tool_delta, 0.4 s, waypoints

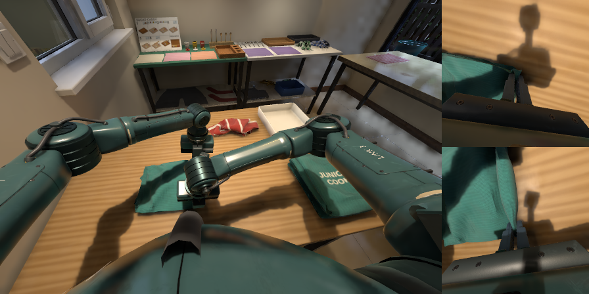R -78 488 235, -17 97 19, 98 14 15, 8. L -94 487 384, -12 99 -9, 98 13 13, 6. Base. Head -10 46. Camera 1312, 0 72 69, 100 0 0

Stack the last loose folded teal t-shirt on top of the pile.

R527434371481499495498 L488434368480500498498
